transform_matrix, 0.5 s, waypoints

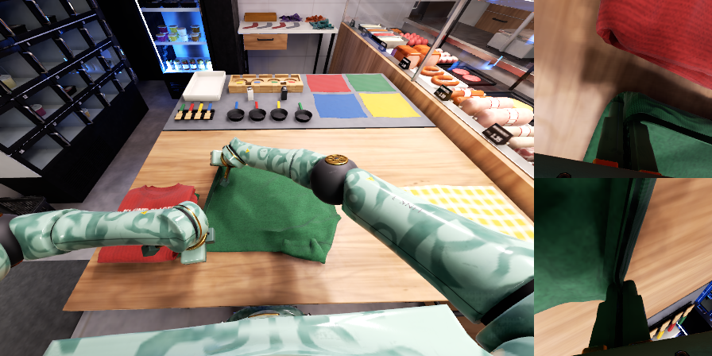R 640 141 837, 52 43 -74, -19 90 39, 3. L 328 168 833, 16 12 -98, 98 8 17, 3. Base. Head -4 52. Camera 147 -5 1352, 62 -4 -78, -7 -100 0
right matrix: -0.831 -0.190 0.523 0.640 0.065 0.901 0.430 0.141 -0.552 0.391 -0.736 0.837; gripper: 0.003
left matrix: -0.097 0.982 0.164 0.328 0.989 0.077 0.125 0.168 0.110 0.174 -0.979 0.833; gripper: 0.003
base: 0.000 0.000 0.000
head: -0.071 0.901

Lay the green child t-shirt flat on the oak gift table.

right matrix: -0.831 -0.189 0.523 0.639 0.069 0.898 0.435 0.141 -0.551 0.398 -0.733 0.843; gripper: 0.033
left matrix: -0.099 0.982 0.163 0.328 0.989 0.079 0.125 0.168 0.110 0.174 -0.979 0.841; gripper: 0.032
